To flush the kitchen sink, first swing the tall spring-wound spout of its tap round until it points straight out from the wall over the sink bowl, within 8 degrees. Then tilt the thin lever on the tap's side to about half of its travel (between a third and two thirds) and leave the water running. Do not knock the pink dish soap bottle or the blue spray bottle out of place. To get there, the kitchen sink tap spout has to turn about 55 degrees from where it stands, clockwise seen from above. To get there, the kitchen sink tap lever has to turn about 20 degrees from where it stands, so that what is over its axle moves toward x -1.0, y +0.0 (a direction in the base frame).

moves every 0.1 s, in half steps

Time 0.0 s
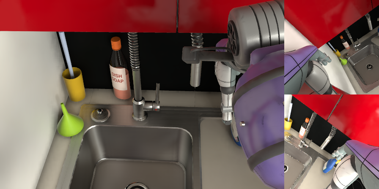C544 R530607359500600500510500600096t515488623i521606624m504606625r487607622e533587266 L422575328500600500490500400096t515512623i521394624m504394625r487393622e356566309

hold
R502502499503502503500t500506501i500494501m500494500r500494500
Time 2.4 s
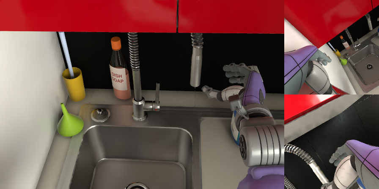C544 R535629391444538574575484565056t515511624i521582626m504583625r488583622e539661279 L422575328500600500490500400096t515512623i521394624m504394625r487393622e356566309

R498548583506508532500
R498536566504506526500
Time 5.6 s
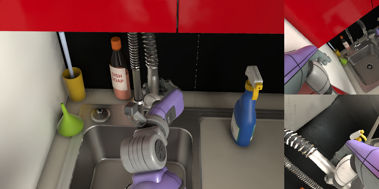C544 R496642402464523591593498537010t516533624i521556625m503558625r488561622e508687300 L422575328500600500490500400096t515512623i521394624m504394625r487393622e356566309

R413498480500518500500e435516534
R418496487500518500500e433510535
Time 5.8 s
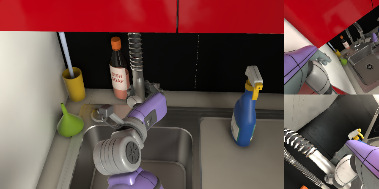C544 R490642401469523592595498532009t516533624i521555625m503558625r488561622e501689304 L422575328500600500490500400096t515512623i521394624m504394625r487393622e356566309

R432496491500514500500e443506531
R451496493500508500500e460500519
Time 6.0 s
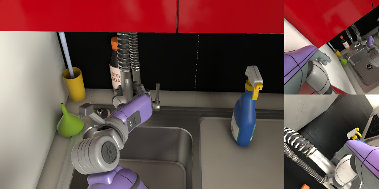C544 R482642402476523594597498525009t516533624i521556625m503558625r488561622e495689307 L422575328500600500490500400096t515512623i521394624m504394625r487393622e356566309

R472496492500504500500t499514495i500492497r500495498e478500511
R487496492
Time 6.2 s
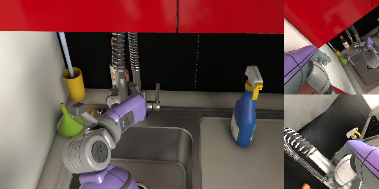C544 R480642402478523595597498523009t516533624i521556625m503559625r488561622e492689308 L422575328500600500490500400096t515512623i521394624m504394625r487393622e356566309

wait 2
Rr500496498
R498498492t499506498i499496499m501497499r500498499
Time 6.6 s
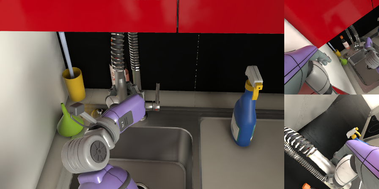C544 R480642402478523595597498523009t516533624i521556625m503559625r487561622e492689309 L422575328500600500490500400096t515512623i521394624m504394625r487393622e356566309

R499500492t500499500i500501500m500501500r500500501
R499504492r500501500
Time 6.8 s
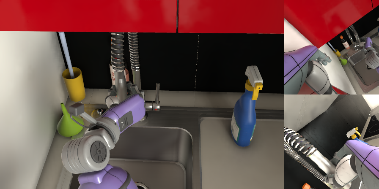C544 R480642401477523595597498524011t516532624i521557625m504560626r487563622e492689309 L422575328500600500490500400096t515512623i521394624m504394625r487393622e356566309

R498508494t500499500i500501500m500501500r500501500
R499520496t500499500i500500499m500501499r500502499
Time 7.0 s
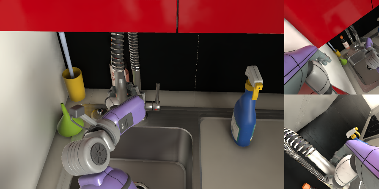C544 R480642401477523595597498524015t516531624i522560626m503562626r487564622e492690308 L422575328500600500490500400096t515512623i521394624m504394625r487393622e356566309

R501536496t500498500i500501499m500502499r500503500
R503560495t499491500i500510499m500509499r500508500
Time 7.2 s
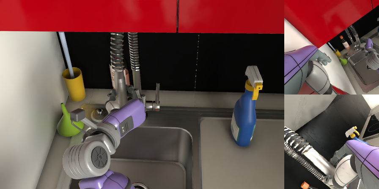C544 R480645400477523595597498524018t516529625i522561625m504563626r487565622e492692305 L422575328500600500490500400096t515512623i521394624m504394625r487393622e356566309

R504576494500498500500t499486499i499516499m500514499r500511500e513532445
R509588497498496501500m500510500r500507500e518530439
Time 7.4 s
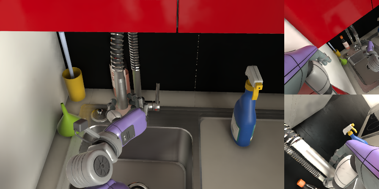C544 R480653400477523594597498524033t515522624i521569625m503571625r487572622e493695300 L422575328500600500490500400096t515512623i521394624m504394625r487393622e356566309

R517590507499494503500t500497500i500506500m500504500e517524444
R533576531496492506500i500500501e524506469
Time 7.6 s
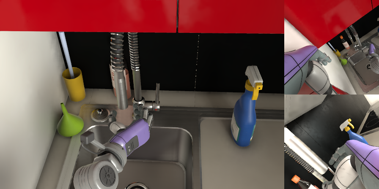C544 R482662400475523594596499526044t515517624i521576625m503575625r487575622e495698294 L422575328500600500490500400096t515512623i521394624m504394625r487393622e356566309

R545560555493488511500e533488498
R557546570492486513500e537474517
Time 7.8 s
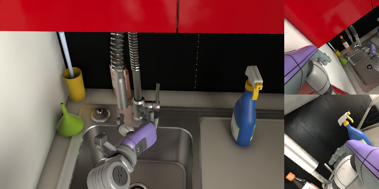C544 R486669405470525592595503530042t515518624i521575625m503575625r487575622e498697293 L422575328500600500490500400096t515512623i521394624m504394625r487393622e356566309

R558544574492484513500i500499500e537470524
R558542574492484513500e535464530
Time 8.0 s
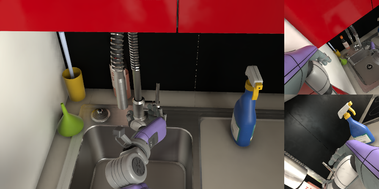C544 R491674413464525590593508535041t515519624i521575626m503575625r487575622e501694296 L422575328500600500490500400096t515512623i521394624m504394625r487393622e356566309

R558540574491486511500e533458536
R554534575492488509500
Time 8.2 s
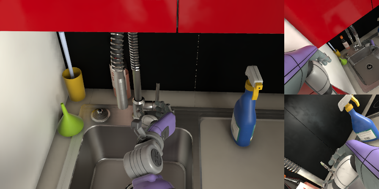C544 R497678420458526587591513540041t515519624i521574625m503575625r487575622e505690299 L422575328500600500490500400096t515512623i521394624m504394625r487393622e356566309

R550530581494492506500
R542524577494496502500
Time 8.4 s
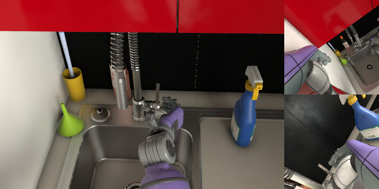C544 R501681426455527585589516542041t515519624i521574625m503575625r487575622e506685304 L422575328500600500490500400096t515512623i521394624m504394625r487393622e356566309

R532516572
R522508554
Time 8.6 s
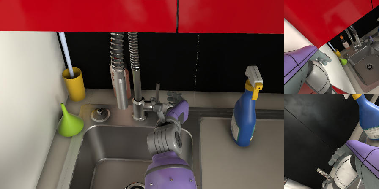C544 R506684435454528584589517543041t515519624i521574625m503575625r487575622e505680310 L422575328500600500490500400096t515512623i521394624m504394625r487393622e356566309

R514504535499502498500
R508502518
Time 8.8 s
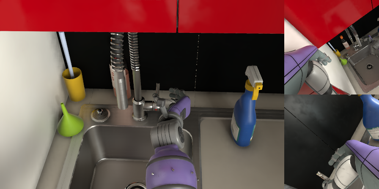C544 R507685439454528584589517543041t515519624i521574625m503575625r487575622e503677314 L422575328500600500490500400096t515512623i521394624m504394625r487393622e356566309

hold
R498498501499500498500
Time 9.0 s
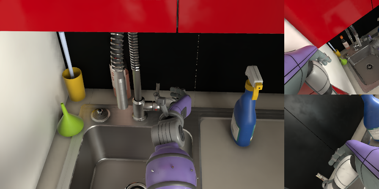C544 R508685440454529584589517542041t515519624i521574625m503575625r487575622e503677315 L422575328500600500490500400096t515512623i521394624m504394625r487393622e356566309

hold
hold
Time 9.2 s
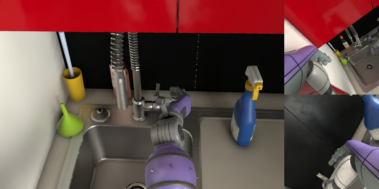C544 R507685440454529584589516543041t515519624i521574625m503575625r487575622e503677315 L422575328500600500490500400096t515512623i521394624m504394625r487393622e356566309

R492508520t500503500i500497500m501498500r500496500
R482516540t500505500i500495500m501495500r500494500
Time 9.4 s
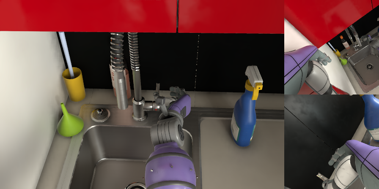C544 R507685441455529584589516542040t515519624i521574625m504575625r487574622e502676316 L422575328500600500490500400096t515512623i521394624m504394625r487393622e356566309

R475516546i500495500r500494500
R477514539498500501500t499504500i500495500m500496500r500494500
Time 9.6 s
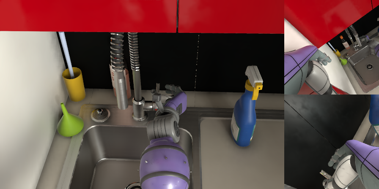C544 R505687445454529584589516543034t516522624i521571625m504572625r487570622e497673321 L422575328500600500490500400096t515512623i521394624m504394625r487393622e356566309

R486510528t499504500i500495500m500496500r500494500
R489506518t500504500i500495500m500496500r500494500
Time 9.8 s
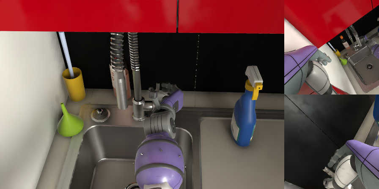C544 R502688450454529584589517543028t515525624i521567626m504569625r487565622e494669324 L422575328500600500490500400096t515512623i521394624m504394625r487393622e356566309

R493504511t500504500i500495500m500496500r500494500
R496502508t500505500i500494500m500496500r500494500
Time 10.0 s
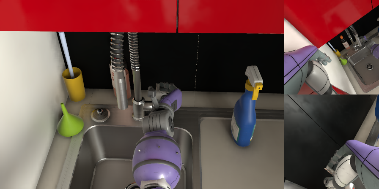C544 R502688451454530584589517543024t515527624i521564626m504567625r487562622e493668326 L422575328500600500490500400096t515512623i521394624m504394625r487393622e356566309

Rt500505500i500494500m500496500r500499499
Rt500505500i500494500m500496500
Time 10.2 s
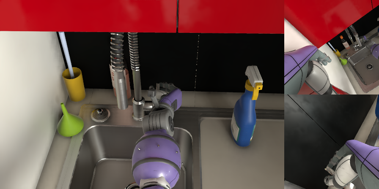C544 R502689451454530584589517542016t515530624i521560626m504564625r487560622e492667326 L422575328500600500490500400096t515512623i521394624m504394625r487393622e356566309

Rt500505500i500494500m500496500
R498500501t500505500i500494500m500495500
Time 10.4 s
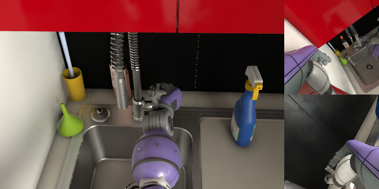C544 R502689451454530584589517543012t515533624i521557626m504562625r487561621e492667326 L422575328500600500490500400096t515512623i521394624m504394625r487393622e356566309

Rt500505500i500494500m500495500
Rt500505500m500495500r501500500
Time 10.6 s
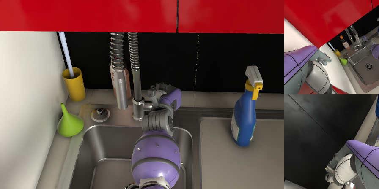C544 R501689451454530584589517543006t515536625i521554626m504559625r487562621e492667326 L422575328500600500490500400096t515512623i521394624m504394625r487393622e356566309

Rt500505500i500498499m500501500
Rt500506498i499492498m500498499
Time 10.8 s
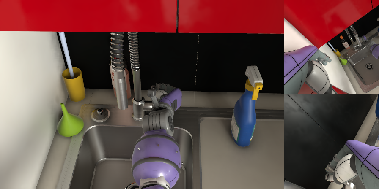C544 R502689451454530584589517542004t515537625i521554627m504558626r488562621e492667327 L422575328500600500490500400096t515512623i521394624m504394625r487393622e356566309

R499500496502500499500t502517493i499486494m500495497r500498500
R497500492506500498500t503527487i498480491m500491496r500497499
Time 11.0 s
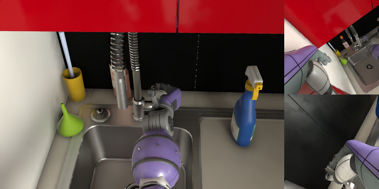C544 R502689451454530584589517543002t515538625i521553626m504558626r488562621e492667326 L422575328500600500490500400096t515512623i521394624m504394625r487393622e356566309

R498502486510500499500t504528486i498480491m500490496r500496499
R499502477515500499500r500495498
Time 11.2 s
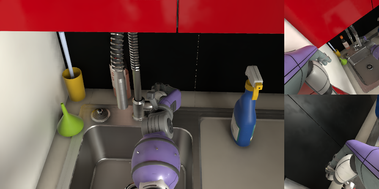C544 R501689450454527585589515543000t515541623i521551626m504557625r488561621e492670325 L422575328500600500490500400096t515512623i521394624m504394625r487393622e356566309

R498506473516500499500m501491496
R499508471516500499500m501491495
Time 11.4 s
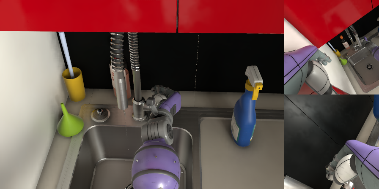C544 R501689449454523586589512544000t514540623i520551626m504557626r487562621e492674322 L422575328500600500490500400096t515512623i521394624m504394625r487393622e356566309

R498508473515500499500
R498508475513500500500
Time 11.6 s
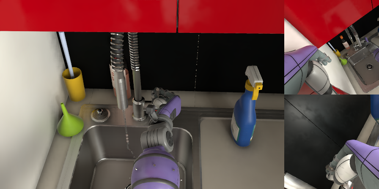C544 R501689446455517587589509545000t514540623i520550625m505557626r487562622e492678319 L422575328500600500490500400096t515512623i521394624m504394625r487393622e356566309

R499508484508500499500
hold
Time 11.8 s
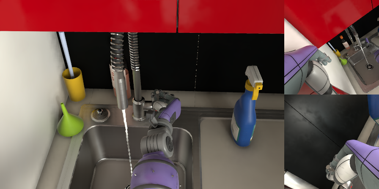C544 R501690445455514588589507545000t514541623i520550625m505557626r487562622e491681318 L422575328500600500490500400096t515512623i521394624m504394625r487393622e356566309

hold
hold
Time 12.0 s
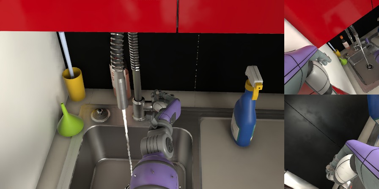C544 R501690444455514588589506545000t514541623i520550625m505557626r487562622e491681317 L422575328500600500490500400096t515512623i521394624m504394625r487393622e356566309

hold
R501502496t503515494i500490496m500494497r500497499
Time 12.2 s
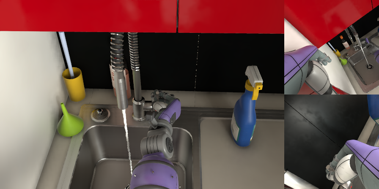C544 R501690444455514588589506545000t514541623i520550625m505557626r487562621e491681317 L422575328500600500490500400096t515512623i521394624m504394625r487393622e356566309

R501500496t500501500i500499500m500499500r500499500
R500498494t500499500i500501500m500501500r500501500
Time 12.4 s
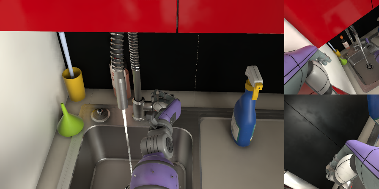C544 R501690444455514588589506545000t514539624i521551626m505558626r487563622e491681317 L422575328500600500490500400096t515512623i521394624m504394625r487393622e356566309

Rt500499500i499501500m500501500r500502500
R501496496t500499499i499502500m500502499r500502500
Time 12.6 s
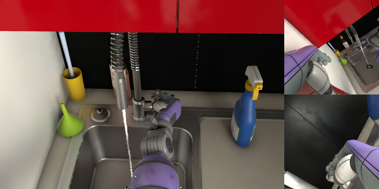C544 R501690444455514588589507545004t513538624i520554627m505560626r487564622e491681317 L422575328500600500490500400096t515512623i521394624m504394625r487393622e356566309

R500496494t500499499i499501499m500502499r500503500
R507496483t501492500i500511498m500507499r500507500e523510482
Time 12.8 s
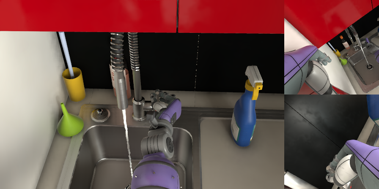C544 R501689444455514588589507545006t513537623i519554627m505561626r487565622e491681317 L422575328500600500490500400096t515512623i521394624m504394625r487393622e356566309

R515498468t501484501i501519497m500511500r500511500e535520465
R525502441t501482501i501522496m500514500r500512500e544536441
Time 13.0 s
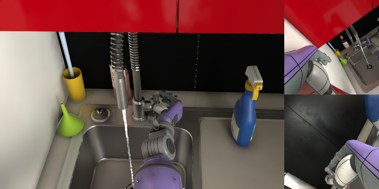C544 R502689441455515588589507545020t514529624i520563625m505567625r487571622e495683313 L422575328500600500490500400096t515512623i521394624m504394625r487393622e356566309

R526502424t501490500i501513499m499508500r500509500
R524504408i501504501r500503500
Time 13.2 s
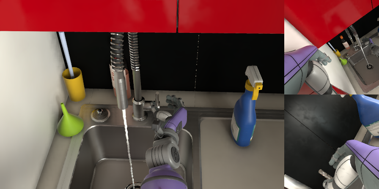C544 R505689433455515588589507544040t515520624i520576624m504575625r487578622e499688306 L422575328500600500490500400096t515512623i521394624m504394625r487393622e356566309

R517504406i501499502r500499500
R514504422r500497500
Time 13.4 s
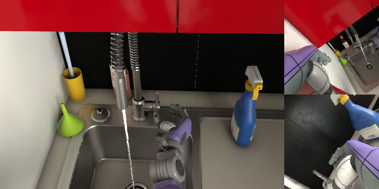C544 R507690423455515588589507544041t515520624i521575625m504575625r487579622e503692296 L422575328500600500490500400096t515512623i521394624m504394625r487393622e356566309

R508502449r500496500
R505502475
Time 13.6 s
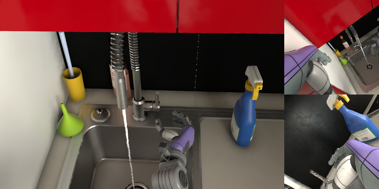C544 R508690417455515588589507545040t515519624i521575626m504575625r487576622e505694290 L422575327500600500490500400096t515512623i521394624m504394625r487393622e356566309

hold
hold
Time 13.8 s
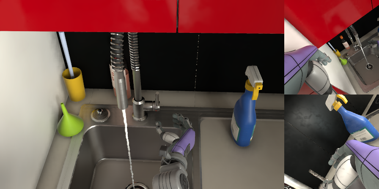C544 R508690416455515588589507545040t515519624i521575626m504575625r487575622e506695289 L422575328500600500490500400096t515512623i521394624m504394625r487393622e356566309

hold
hold
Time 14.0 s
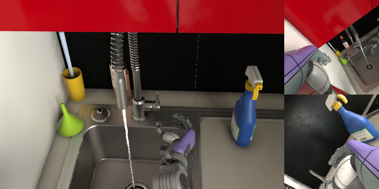C544 R508690416455514588589507545040t515519624i521575626m504575625r487575622e506695289 L422575328500600500490500400096t515512623i521394624m504394625r487393622e356566309

R500500500
hold
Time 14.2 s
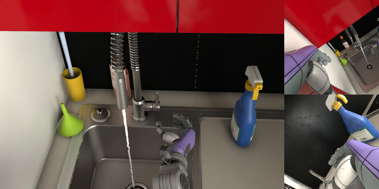C544 R508690416455514588589507545040t515519624i521575626m504575625r487575622e506695289 L422575328500600500490500400096t515512623i521394624m504394625r487393622e356566309

hold
hold
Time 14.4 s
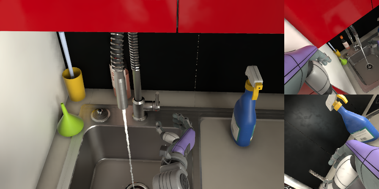C544 R508690416455514588589507545040t515519624i521575626m504575625r487575622e506695289 L422575328500600500490500400096t515512623i521394624m504394625r487393622e356566309

hold
hold
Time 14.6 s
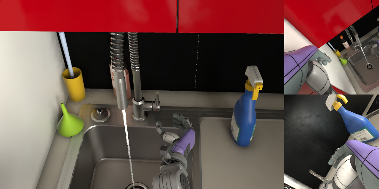C544 R508690416455514588589507545040t515519624i521575626m504575625r487575622e506695289 L422575328500600500490500400096t515512623i521394624m504394625r487393622e356566309

hold
hold
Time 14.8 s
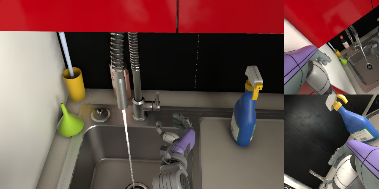C544 R508690416455514588589507545040t515519624i521575626m504575625r487575622e506695289 L422575328500600500490500400096t515512623i521394624m504394625r487393622e356566309

hold
hold
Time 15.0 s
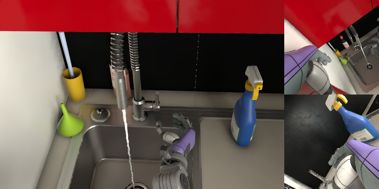C544 R508690416455514588589507545040t515519624i521575626m504575625r487575622e506695289 L422575328500600500490500400096t515512623i521394624m504394625r487393622e356566309

hold
hold
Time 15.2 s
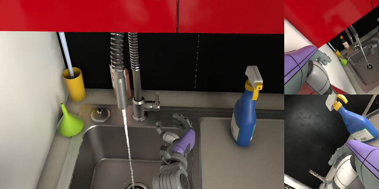C544 R508690416455514588589507545040t515519624i521575626m504575625r487575622e506695289 L422575328500600500490500400096t515512623i521394624m504394625r487393622e356566309

done
